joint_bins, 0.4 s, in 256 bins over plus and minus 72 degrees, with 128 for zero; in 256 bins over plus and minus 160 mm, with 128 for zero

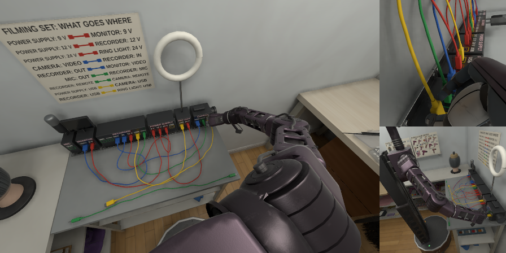R joints 22 61 -49 54 -27 38 26, 479 -444 54, 62 -18 -77, 31 95 3, 11, tips 13 22 105, 13 57 106, 5 36 63, -8 34 55, -18 33 50. Torso joints 737. Base. Head -35 52. Camera 112 -47 701, 50 -35 -79, -58 -82 0

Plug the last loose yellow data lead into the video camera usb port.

129 128 128 127 128 128 128 14 128 132 128 129 124 128 128 128 128 128 128 128 128 128 128 128 128 128 128 128 128
